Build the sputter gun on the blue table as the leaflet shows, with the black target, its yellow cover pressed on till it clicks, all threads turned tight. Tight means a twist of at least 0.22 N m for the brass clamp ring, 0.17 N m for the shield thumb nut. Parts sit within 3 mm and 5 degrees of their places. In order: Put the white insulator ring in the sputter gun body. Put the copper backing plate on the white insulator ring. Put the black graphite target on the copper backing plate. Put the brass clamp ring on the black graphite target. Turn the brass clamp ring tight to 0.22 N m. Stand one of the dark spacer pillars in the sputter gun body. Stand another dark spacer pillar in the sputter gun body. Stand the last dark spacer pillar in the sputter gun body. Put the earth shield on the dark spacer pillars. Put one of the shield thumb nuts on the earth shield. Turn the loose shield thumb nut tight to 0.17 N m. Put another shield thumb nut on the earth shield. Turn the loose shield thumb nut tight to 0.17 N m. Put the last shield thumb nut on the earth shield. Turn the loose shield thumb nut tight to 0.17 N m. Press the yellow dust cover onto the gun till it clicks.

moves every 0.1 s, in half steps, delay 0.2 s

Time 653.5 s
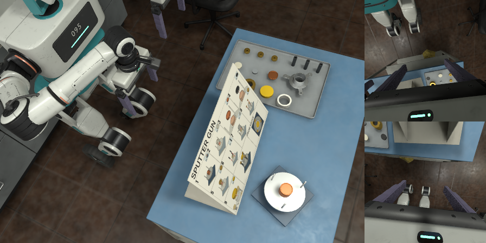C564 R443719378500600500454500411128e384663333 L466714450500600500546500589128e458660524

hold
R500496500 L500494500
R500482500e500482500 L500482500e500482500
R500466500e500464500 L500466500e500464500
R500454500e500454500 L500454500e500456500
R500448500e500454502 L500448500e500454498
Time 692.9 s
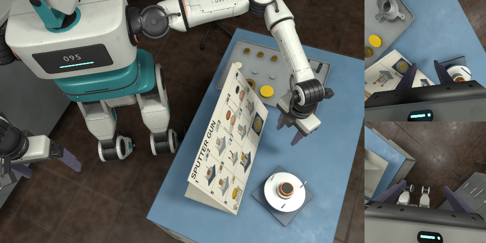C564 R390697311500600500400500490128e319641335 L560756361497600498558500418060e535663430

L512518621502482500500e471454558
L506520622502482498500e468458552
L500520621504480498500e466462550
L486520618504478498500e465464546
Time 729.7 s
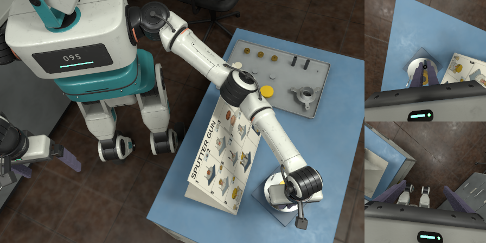C564 R390697311500600500400500490128e319641335 L550760297500600500400500494013e517692364

hold
hold
L500502498500500500511
hold
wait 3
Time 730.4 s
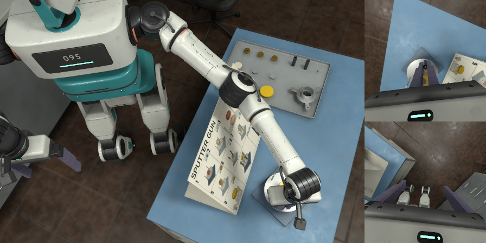C564 R389697311500600500400500490128e319641335 L550761297500600500400500494013e516693364

hold
L500488502
L500474500
L502448504
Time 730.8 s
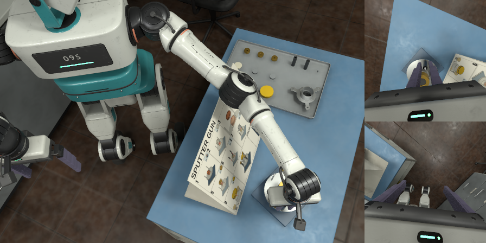C564 R390697311500600500400500490128e319641335 L550761296500600500400500494024e517693364

L505416511500494500500
L510414537500478500510
L523444576500456500500
L533480607502438502500
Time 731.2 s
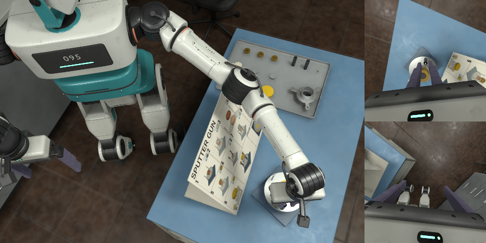C564 R390697311500600500400500490128e319641335 L551747298500600499401500490024e522689369

L538504618500430502500e552518619
L538518622500430502500e545504624
L536522623502430502500e539472624
L537520623502428502500e531438625
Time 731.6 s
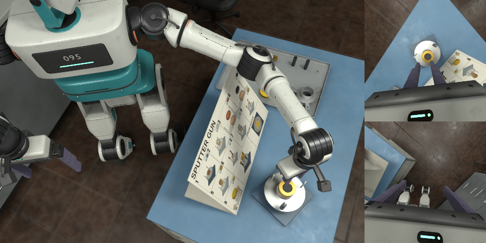C564 R390698311500600500400500490128e319641335 L558744320501600499415500447034e533691394

L536518621500428502500
L536516619500430502500
L536516619500430502500
L536518619500428502500
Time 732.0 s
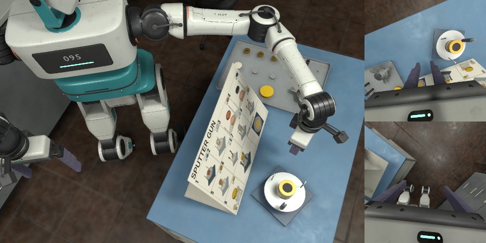C564 R390697311500600500400500490128e319641335 L566748347501600500454500411034e538670419

L538518620500428502500
L538518620500430502500e478448539
L536518621500432500500e482464536
L536518621502430500500
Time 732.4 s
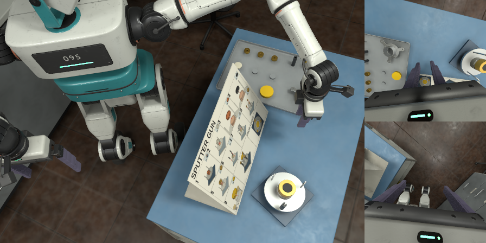C564 R390697311500600500400500490128e319641335 L574752373500600500506500400034e533650428

L536518621502430500500
L538520618502432500500
L536520619500432500500
L536518619500430500500
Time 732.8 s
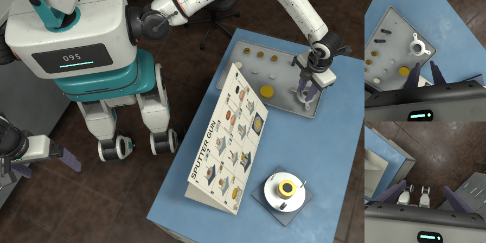C564 R390698311500600500400500490128e319641335 L582756399500600500556499417034e530646433

L536518621502430500500
L535520613502434502500
L532522603502440500500e508536513
L523524578502456500500
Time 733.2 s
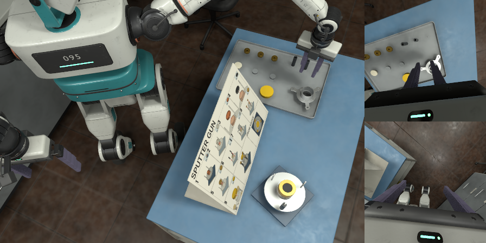C564 R390697311500600500400500490128e319641335 L590760425500600500590500457034e530649437

L513528543502476500500
L506522515502490500500
L502510504
L500502502
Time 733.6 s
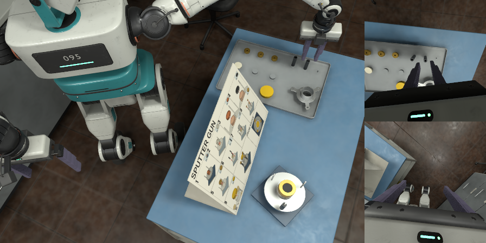C564 R390697311500600500400500490128e319641335 L594765438500600499599500483034e532655438

hold
hold
L500510502
L501520506
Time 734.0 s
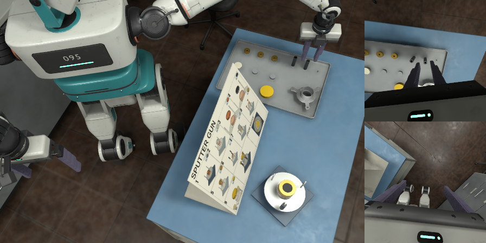C564 R390697311500600500400500490128e319641335 L594766439500600500599500484034e532656437

L502528504
L502530502
L500530500
L500524500
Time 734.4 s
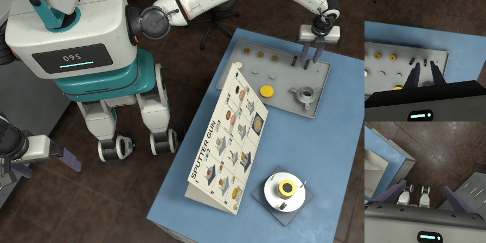C564 R390697311500600500400500490128e319641335 L594772439500600500599500484034e533661436

L500512500
hold
hold
L500500500500500500466
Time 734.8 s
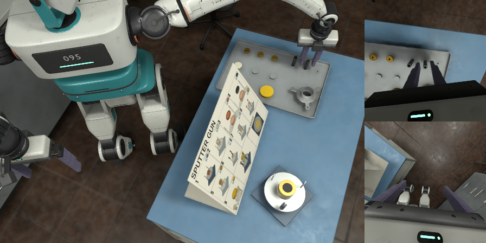C564 R390697311500600500400500490128e319641335 L594775439500600500599500484034e534663435

hold
hold
hold
hold
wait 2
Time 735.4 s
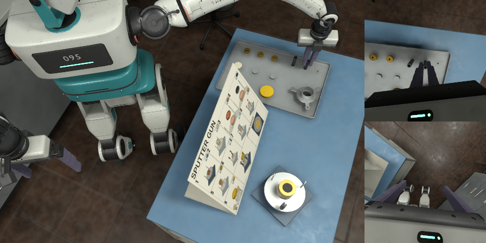C564 R390697311500600500400500490128e319641335 L594775439500600500599500484013e534663435

hold
L500486500
L500468500
L498444496
L494430483500504500500
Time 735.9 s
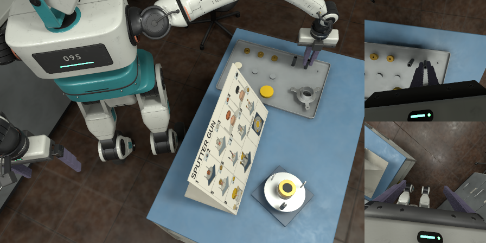C564 R390697311500600500400500490128e319641335 L595772439500600500599500484012e533660436

L488438445500512500500
L481458406498518500500
L477472386498522502500e494468481
L474478384500524502500e498480480
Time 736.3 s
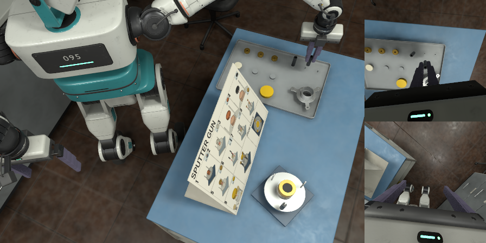C564 R390697311500600500400500490128e319641335 L592759428501600500597499476012e530649436

L474478384500522500500
L474478384498522500500
L476478384498522500500
L476480384498524500500
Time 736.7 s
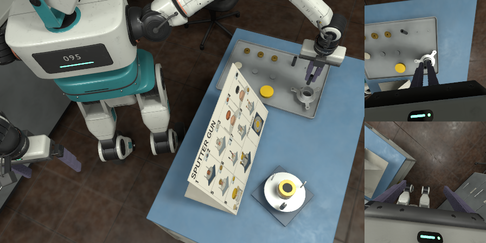C564 R390697311500600500400500490128e319641335 L587754403500600501592500460012e530645430

L474480384498524500500
L474480382498522500500
L476478384498522500500e518536468
L477480390498522502500
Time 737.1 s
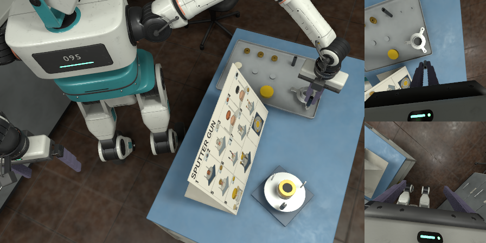C564 R390697311500600500400500490128e319641335 L581750378501600501583500444012e532647422

L482484418498516500500
L490490447498510500500e511542491
L493492461498508500500e510546499
L492494463498508500500e510550497
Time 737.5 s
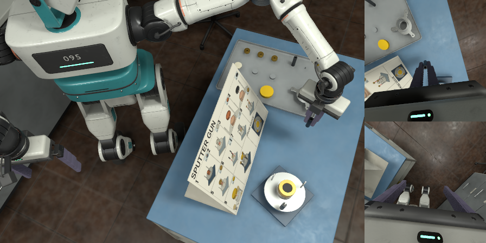C564 R390698311500600500400500490128e319641335 L577746360500600501576500435012e536656418

L492494465500506498500e509560495
L492494463500508500500e509600493
L496494466500506500500e501630478
L496496468500504500500e494606466
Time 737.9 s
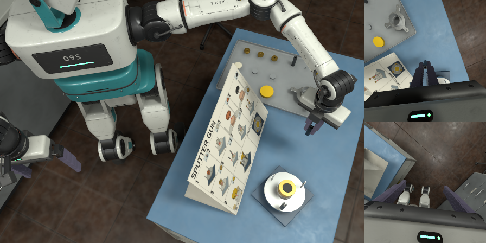C564 R389697311500600500400500490128e319641335 L575745351500600500571500430012e538672416

L491492459500508500500
L489492459502510498500
L489492457500508498500
L491492459500508500500
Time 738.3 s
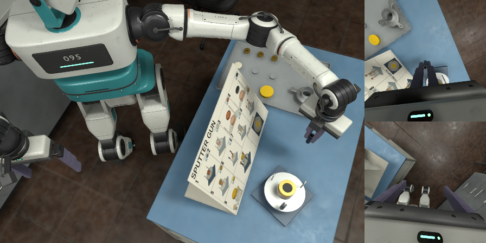C564 R390697311500600500400500490128e319641335 L574743344500600500568500427012e536688407

L490490445500512500500
L482486416500516500500
L478484396500520498500
L478484394498522498500
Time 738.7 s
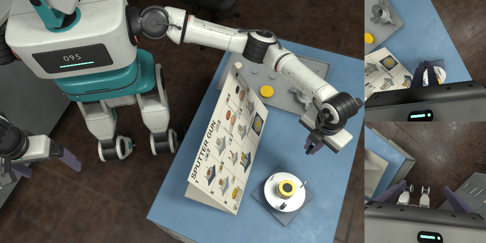C564 R390697311500600500400500490128e319641335 L571741331499600500561501421012e533692392

L482494414498518498500
L490510449
L499518478
L502512496
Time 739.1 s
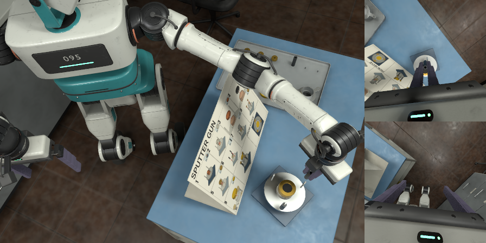C564 R389697311500600500400500490128e319641335 L567740313500600500551500414012e525688373

L500504500500502500500
L500500500
hold
hold
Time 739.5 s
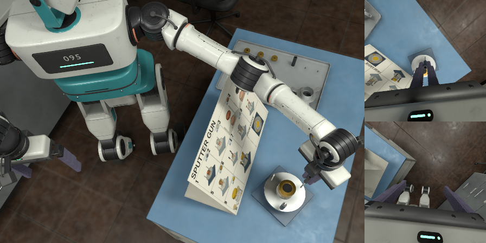C564 R390697311500600500400500490128e319641335 L567742313500600500551500414012e525688373

L500506502
L500514502
L500520502
L500526502
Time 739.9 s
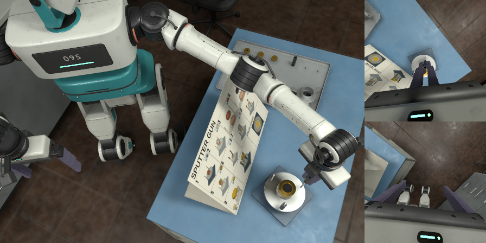C564 R390697311500600500400500490128e319641335 L567743313500600500551500414012e525688373

L500538500
L500552500
L500558500
L500554500
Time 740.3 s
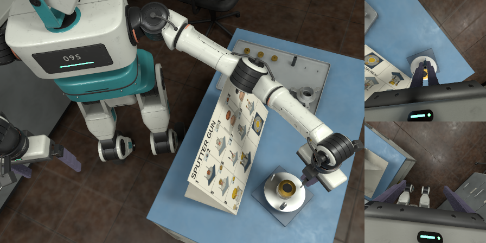C564 R390697311500600500400500490128e319641335 L567752313500600500551500414012e524692374

L500540500
L500526500
hold
hold
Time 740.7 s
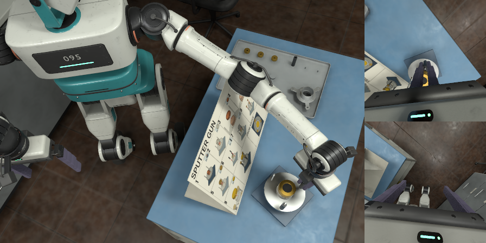C564 R390697311500600500400500490128e319641335 L568761313500600500551500414012e523695373

hold
L500502500500500500512
hold
hold
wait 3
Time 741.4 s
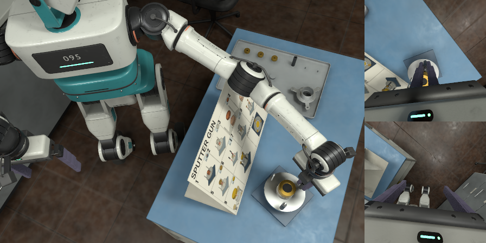C564 R390697311500600500400500490128e319641335 L568761313500600500551500414025e523695373

L500490500
L500474500
L500448502
L501418508500498500500
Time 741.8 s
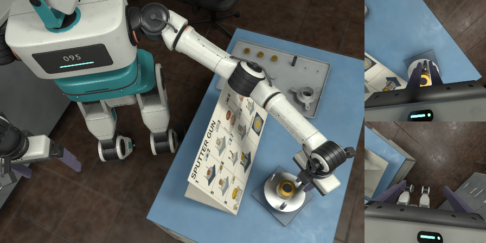C564 R390697311500600500400500490128e319641335 L567759313500600500551500414024e524694374

L504418536500490500510
L509444577500480500500e538510584
L515480609500474500500e546512617
L518504621500470502500e547476642
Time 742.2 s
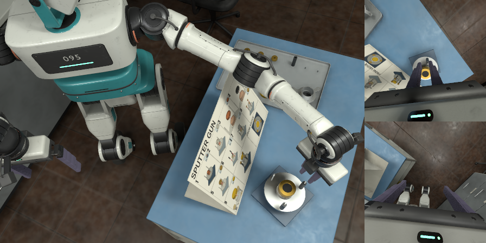C564 R389698311500600500400500490128e319641335 L568744321501600500557499418024e529692384

L514514619500470502500e542424648
L511518615500472502500e525378632
L509520614500472504500e504344600
L509518616500472504500e486348568
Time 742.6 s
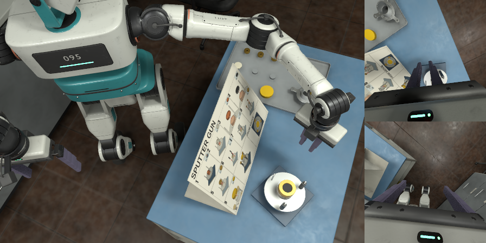C564 R390697311500600500400500490128e319641335 L572746346502600500573499432032e538678414

L514518621500468502500
L516520623498468502500
L517520625500470502500
L514520623500470500500
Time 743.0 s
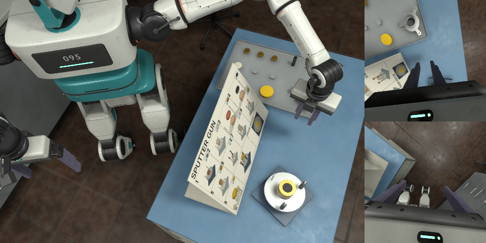C564 R389698311500600500400500490128e319641335 L574750372501600500586499450034e533651427

L514520621500470500500
L514520623502470502500e481482541
L514520623502470502500e484492538
L514522621502470500500e484496536
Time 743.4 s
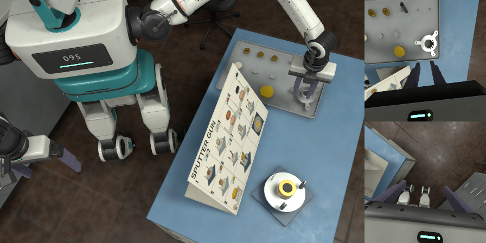C564 R390697311500600500400500490128e319641335 L578754399500600500596500471034e528644436

L514520621502470500500
L514520621500470500500
L514520619500472500500
L515522611502474500500
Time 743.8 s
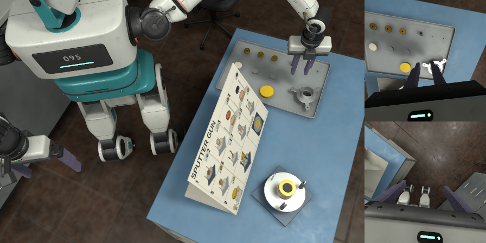C564 R390697311500600500400500490128e319641335 L581759425500600499600500493034e525644444

L513524591502478500500
L506528554502486500500e504526516
L503526522
hold
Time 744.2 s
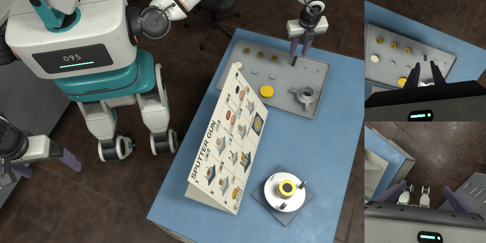C564 R390697311500600500400500490128e319641335 L583764444500600499600500509034e525649449

L500504500
hold
hold
L500510500
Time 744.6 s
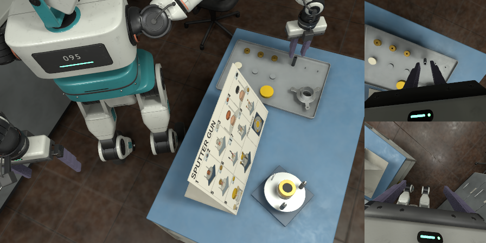C564 R390698311500600500400500490128e319641335 L583766445500600500600500509034e526650449

L500520500
L500528498
L500530498
L500528500
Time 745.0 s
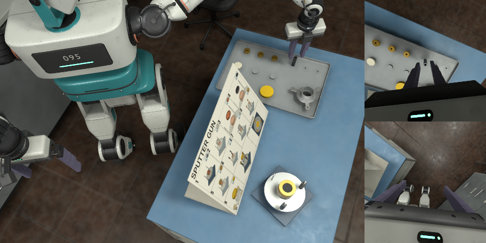C564 R390697311500600500400500490128e319641335 L583770445500600500600500509034e527653448

L500522498
L500512498
L500504500
hold
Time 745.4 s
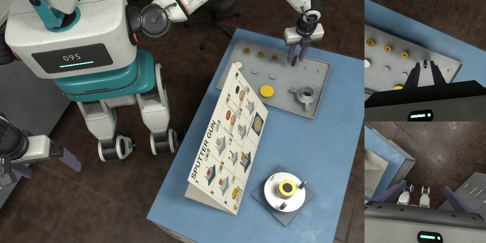C564 R390697311500600500400500490128e319641335 L583775444500600500600500509034e528656447

L500500500500500500466
hold
hold
hold
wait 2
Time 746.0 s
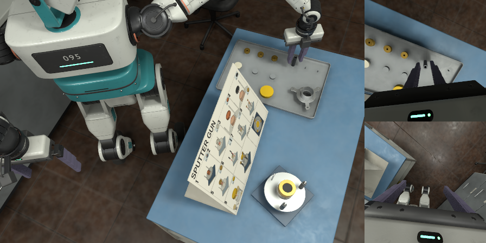C564 R390697311500600500400500490128e319641335 L583775444500600500600500509013e528656447

hold
hold
Le495504511
Le489512525
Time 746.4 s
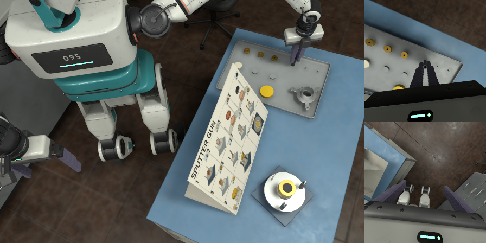C564 R390697311500600500400500490128e319641335 L583775444500600500600500509012e528656447

Le486522536
Le484522536
Le484526536
Le482530536
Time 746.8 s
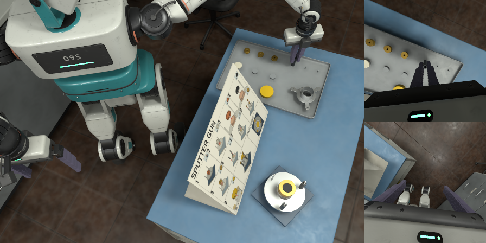C564 R390697311500600500400500490128e319641335 L583775444500600500600500509012e526659453

Le482534534
Le482538532
Le481540530
Le479542529
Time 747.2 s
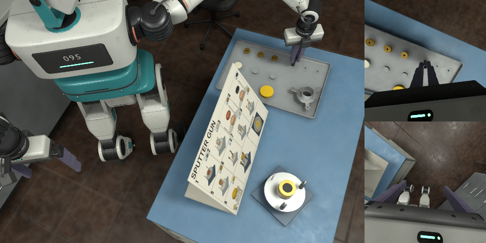C564 R390698311500600500400500490128e319641335 L583775444500600500600500509012e522667461

Re500500500 Le481546524
Le482550520
hold
hold
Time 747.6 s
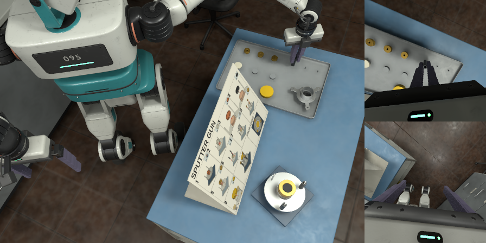C564 R390697311500600500400500490128e319641335 L583775444500600500600500509012e518677466

hold
L500482500
L500466496
L491462471500514500500e493482507
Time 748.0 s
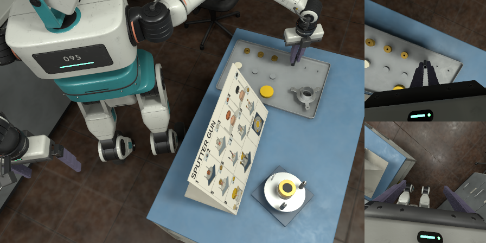C564 R390697311500600500400500490128e319641335 L583774444500600500600500509012e517677467

L481464440500530500500e498486504
L473468408500544500500e507484491
L467470389500554502500e518484480
L464470381500558502500e523488473
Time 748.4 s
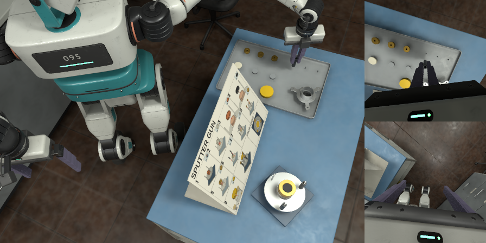C564 R390697311500600500400500490128e319641335 L579766433501600500599499490012e517673467

L464470381498558500500e527494469
Re500498502 L464470381498558500500e530496462
L464470379498558502500e533498454
L462472380500560502500e536502445
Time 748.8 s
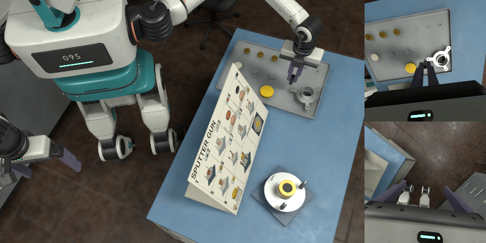C564 R390697311500600500400500490128e319640335 L572759407501600500585499448012e523671460

L462470380500560500500e537502437
L464470381498558500500e536506431
L464472381498558500500e534510426
L464470381500558500500
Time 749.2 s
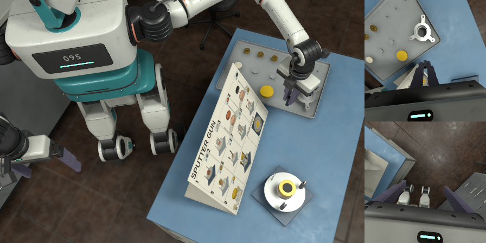C564 R390697311500600500400500490128e319640335 L563753381500600500554500416012e531672447

L464470381500558500500
L464470381498558500500
L464472381498558500500
L464472379500558500500
